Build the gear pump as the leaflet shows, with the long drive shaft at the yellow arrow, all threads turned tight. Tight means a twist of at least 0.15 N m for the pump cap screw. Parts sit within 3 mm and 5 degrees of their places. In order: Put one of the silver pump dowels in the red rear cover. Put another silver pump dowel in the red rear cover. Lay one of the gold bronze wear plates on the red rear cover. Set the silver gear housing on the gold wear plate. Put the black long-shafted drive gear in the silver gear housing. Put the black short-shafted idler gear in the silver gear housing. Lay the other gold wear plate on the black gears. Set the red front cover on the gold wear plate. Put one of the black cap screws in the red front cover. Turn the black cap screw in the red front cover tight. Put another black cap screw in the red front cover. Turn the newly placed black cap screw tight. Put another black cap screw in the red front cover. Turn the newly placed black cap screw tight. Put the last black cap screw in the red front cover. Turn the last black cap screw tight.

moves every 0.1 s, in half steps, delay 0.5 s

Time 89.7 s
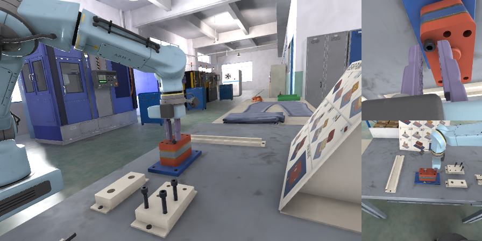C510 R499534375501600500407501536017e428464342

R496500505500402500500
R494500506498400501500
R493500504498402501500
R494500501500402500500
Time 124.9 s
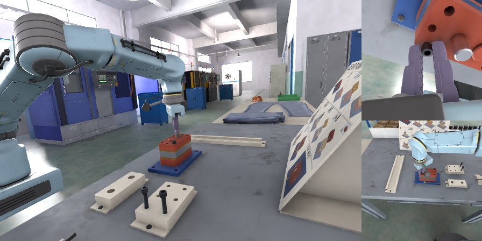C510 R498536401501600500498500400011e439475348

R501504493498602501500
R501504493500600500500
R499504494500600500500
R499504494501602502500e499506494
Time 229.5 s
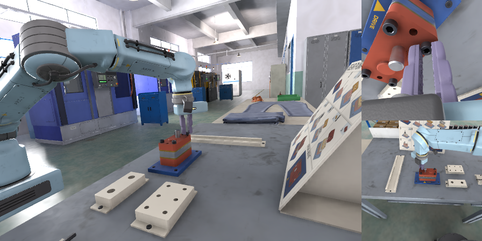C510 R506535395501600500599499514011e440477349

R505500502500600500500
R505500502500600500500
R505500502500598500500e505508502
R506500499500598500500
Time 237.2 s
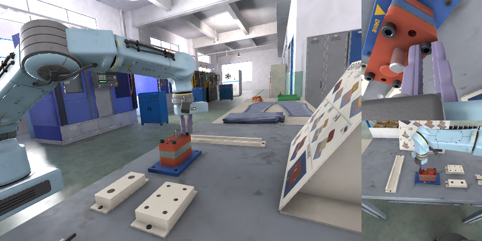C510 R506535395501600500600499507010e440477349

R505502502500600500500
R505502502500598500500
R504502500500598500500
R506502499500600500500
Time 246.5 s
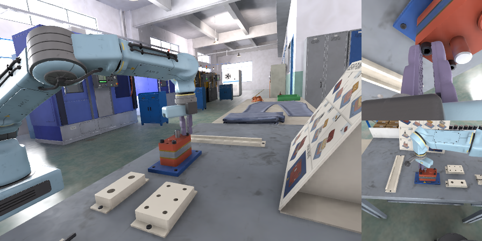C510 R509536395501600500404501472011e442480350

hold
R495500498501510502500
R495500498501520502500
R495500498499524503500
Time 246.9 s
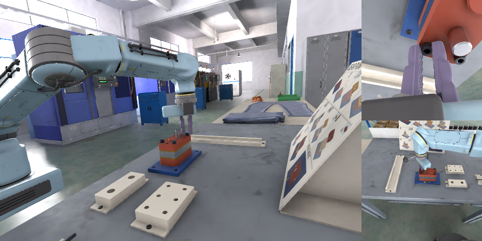C510 R509536395502600500400502492011e442480349

R494500497499522503500
R495500498499514503500
hold
R495500498
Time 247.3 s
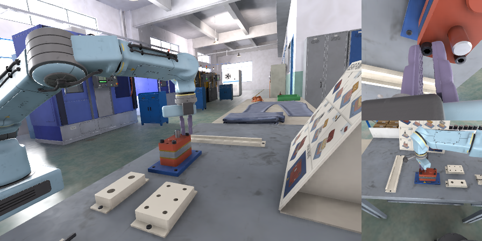C510 R509536395501600500400501498011e442481349

hold
R495500498500504500500
R494500497500522500500
R492500498501546502500
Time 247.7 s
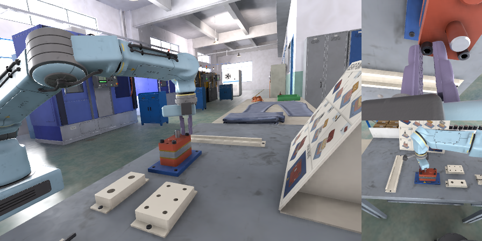C510 R509536395501600500401501510012e442480349

R488500500501564502500
R487500501499574503500
R486500503500572504500e500506496
R488500507502558503500
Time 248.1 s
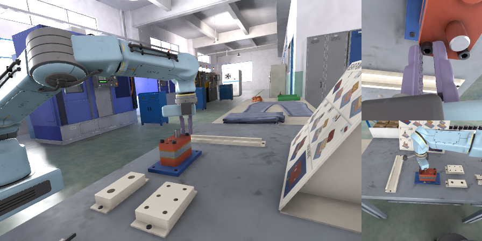C510 R509536395502600500401502514012e442480349

R489500509501542502500
R491500508501526502500
R492500509502514503500
hold
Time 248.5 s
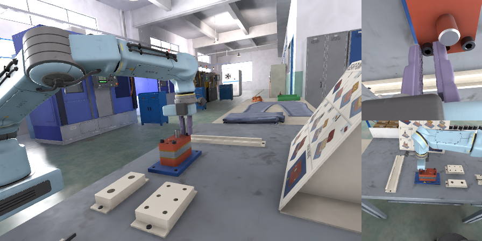C510 R508536394502600499419502559011e442481348

R492500509
hold
hold
R492500509501506502500
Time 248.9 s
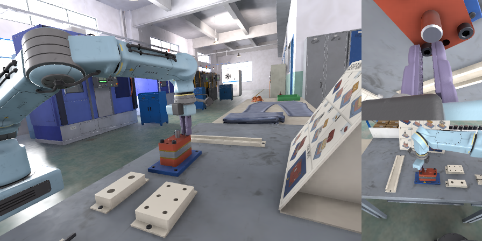C510 R508536394502600499439502579011e442481348

R492500509501514502500
hold
hold
hold
R496500505504500502510
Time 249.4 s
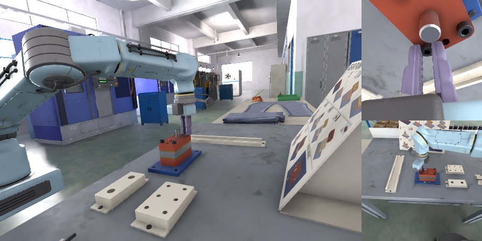C510 R508536394501600499441502580011e442481348

R500500500504500502506
R501500497501500502500
R502500496
R502500496
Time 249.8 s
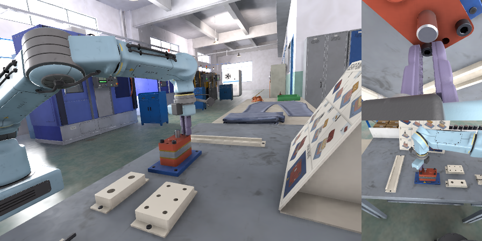C510 R508536394501600499445502584011e442481348

hold
hold
R500496500
R500490500
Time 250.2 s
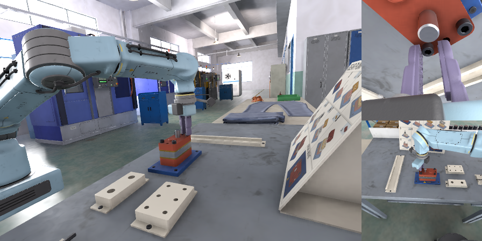C510 R508536393501600500446501584017e442481348

R500476500
R500464500
R497450502
R491442505500500500540
R483428510500500500540
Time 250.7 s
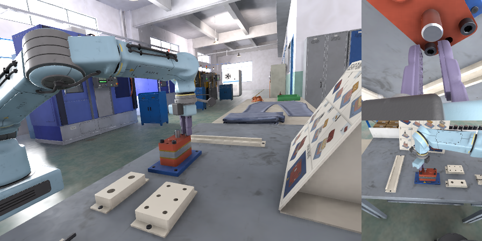C510 R508535393501600500446500584017e441481348

R474420515500500500540
R470418517500500500540e477456508
R469426515500500500536
R476448511
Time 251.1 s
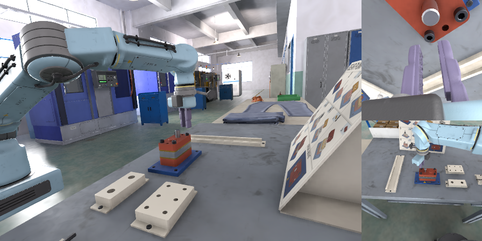C510 R508527393501600500446500584017e439475350

R486468508
hold
R498498501
hold
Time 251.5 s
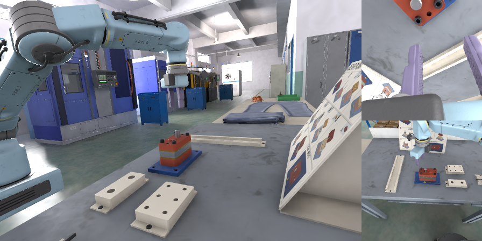C510 R502510396501600500445500584057e434465352

R500500500
hold
hold
hold
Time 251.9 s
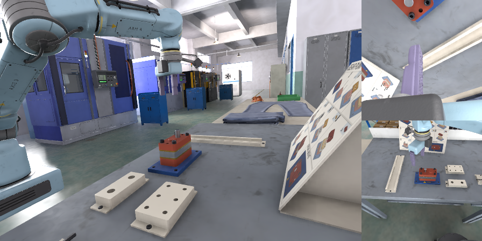C510 R499504398501600500445500584072e433462352

hold
hold
hold
hold
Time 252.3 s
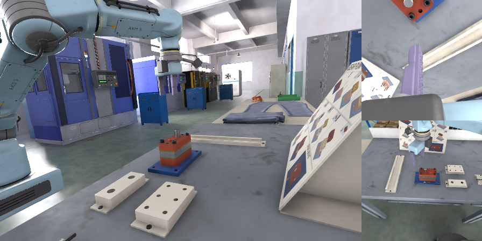C510 R499504398501600500445500584072e433462352

hold
hold
hold
hold
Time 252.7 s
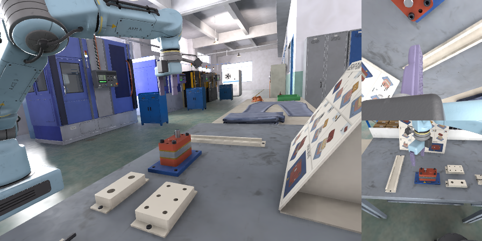C510 R499504398501600500445500584072e433462352

done
